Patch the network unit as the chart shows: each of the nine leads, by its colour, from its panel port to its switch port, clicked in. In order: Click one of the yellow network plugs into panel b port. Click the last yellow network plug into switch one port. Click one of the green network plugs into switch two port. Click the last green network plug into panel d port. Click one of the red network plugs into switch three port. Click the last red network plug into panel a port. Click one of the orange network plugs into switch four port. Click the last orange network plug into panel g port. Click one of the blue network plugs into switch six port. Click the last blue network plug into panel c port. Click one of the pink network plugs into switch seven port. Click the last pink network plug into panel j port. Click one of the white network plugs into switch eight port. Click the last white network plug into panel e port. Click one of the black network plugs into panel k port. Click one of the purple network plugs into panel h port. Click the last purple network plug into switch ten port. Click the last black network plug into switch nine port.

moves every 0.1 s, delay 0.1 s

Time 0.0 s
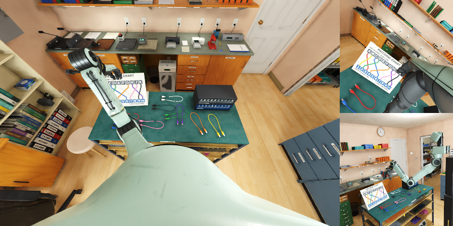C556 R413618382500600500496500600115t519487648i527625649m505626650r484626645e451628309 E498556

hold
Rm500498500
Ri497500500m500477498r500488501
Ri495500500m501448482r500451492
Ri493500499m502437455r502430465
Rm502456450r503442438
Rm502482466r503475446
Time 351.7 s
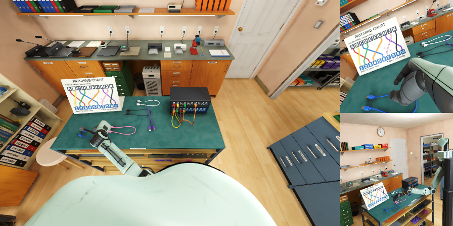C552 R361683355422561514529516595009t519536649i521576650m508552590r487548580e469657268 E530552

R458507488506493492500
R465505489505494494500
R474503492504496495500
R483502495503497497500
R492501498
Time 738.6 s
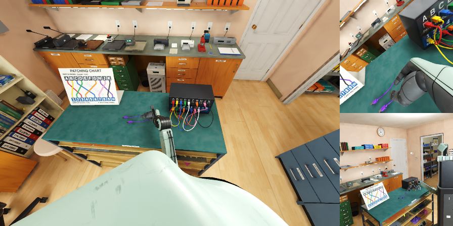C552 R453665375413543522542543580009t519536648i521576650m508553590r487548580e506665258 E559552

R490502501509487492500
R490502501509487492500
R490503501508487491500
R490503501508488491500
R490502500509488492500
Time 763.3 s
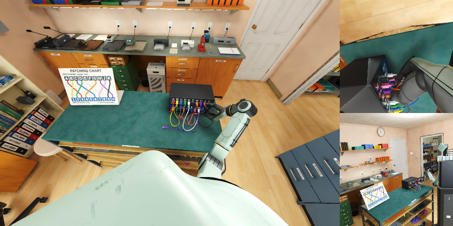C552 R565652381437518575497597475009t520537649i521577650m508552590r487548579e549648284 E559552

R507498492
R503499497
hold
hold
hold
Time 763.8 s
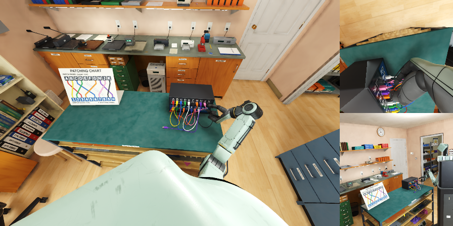C552 R568651378436518575497597475009t520537649i521576650m508552590r487548579e550648283 E559552

R499498498502500499500t500501500i500499500
R497496496505499497500
R496495494508499496500
R495494493511498495500
R493492492513498494500
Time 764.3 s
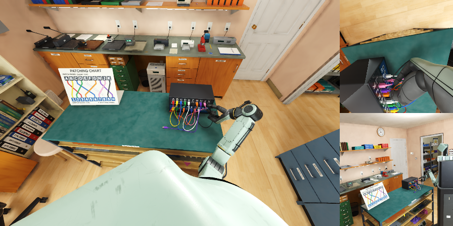C552 R567649376436515576501598482007t520537649i521575650m508552590r487548579e548650280 E559552

R491491491514498493500
R488492490514496492500
R485493490514494491500
R479495489511492489500
R474498489508491487500
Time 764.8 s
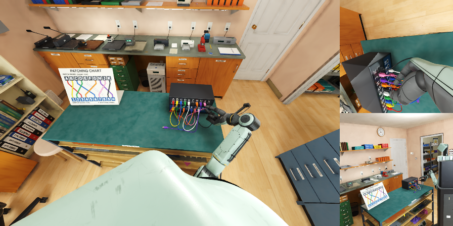C552 R561644371433505574517598508007t520537649i521575650m508552590r487548579e541657271 E559552

R471500489506491487500
R470500489505490487500
R470500489505490487500
R470500489505490487500
R471500490505489487500
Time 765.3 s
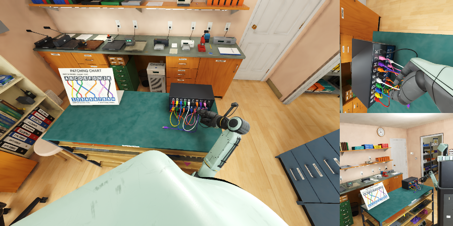C552 R545644364423516562538589524007t520537649i521575650m508552590r487548579e532661265 E559552

R473500492506489487500
R476503494506489488500
R480504496506488488500
R482505498507488489500
R483506499507488489500
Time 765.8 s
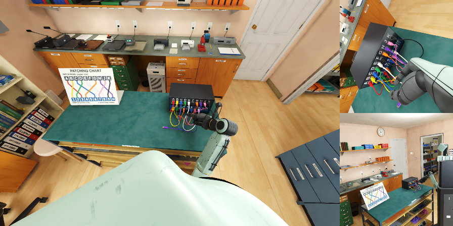C552 R530646360417530547552574543007t520537649i521575650m508552590r487548579e525664261 E559552

R483506498506488489500
R482505498506488489500
R483505499507488489500
R483506499507488489500
R482506498506488489500
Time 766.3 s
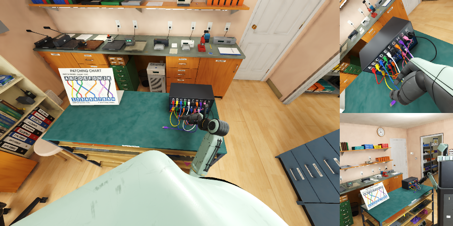C552 R521650358416543532553555564007t520537649i521575650m508552590r487548579e521665258 E559552

R482505498506488489500
R482505498507488489500
R482506498507489489500
R483507498507489490500
R485509499507488490500
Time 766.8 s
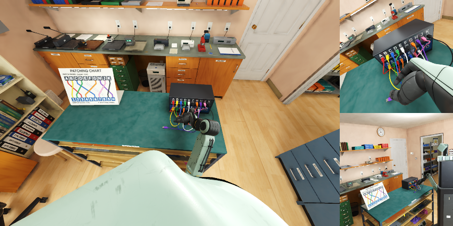C552 R511654357421558520546535581007t520537649i521575650m508552590r487548579e517665256 E559552

R489515501509487492500
R492520502510487493500
R496523503510488494500
R498523504509488495500
R498521503508490496500
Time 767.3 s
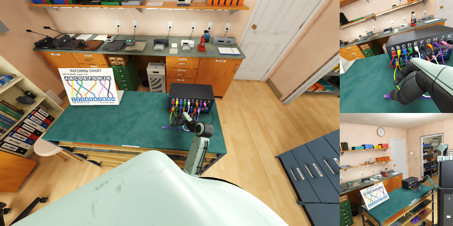C552 R505663357428568512529514595007t520537649i521575650m508552590r487548579e515666251 E559552

R498517503508492497500
R499513502506494498500
R499509501504496498500
R499505500502498499500
R500502500
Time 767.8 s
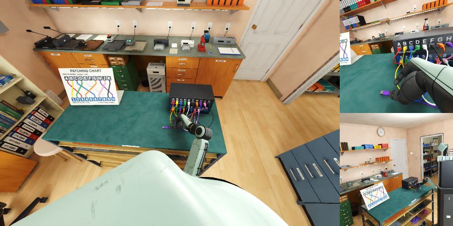C552 R504672359430571510514501599007t520537649i521575650m508552590r487548579e514667248 E559552

hold
hold
R495503501499500500500
R490507502
R485512503498499500500
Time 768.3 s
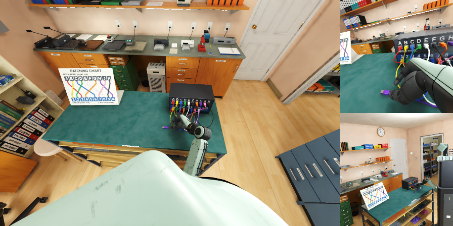C552 R503673359430571509514501599007t520537649i521575650m508552590r487548579e514667248 E559552

R482514504
R483515504499500500500
R487516502
R491513501
R495509500
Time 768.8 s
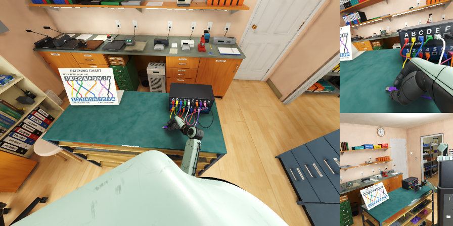C552 R495682360430571507513503599007t520537649i521575650m508552590r487548579e512667247 E559552

R498505500
R499502500499500500500
hold
hold
Rt499502500i500498500
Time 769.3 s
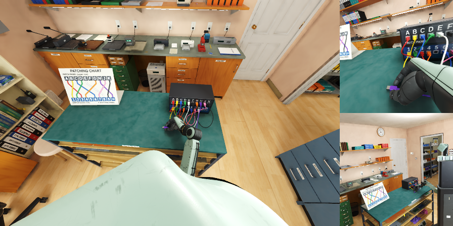C552 R494683361430571507513503599007t520538649i521575650m508552590r487548579e512667246 E559552

Rt500505500i501495500
hold
Rt500506500i501495500
R500502500t499503499i500497499
Rt500509497i501491497m500500498r500500498
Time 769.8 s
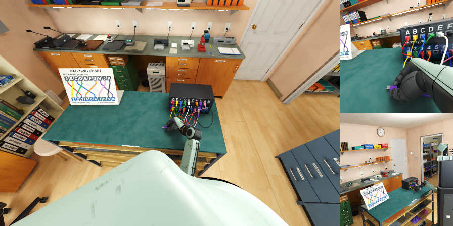C552 R494683361430571507513503599002t520541650i522571651m508552590r487548579e512667246 E559552

Rt500514496i502486496m500499496r500500496
Rt500515496i502485496
Rm500500496r500500496
Rt500515495m500500496r500500497
Rm500500496r500500497
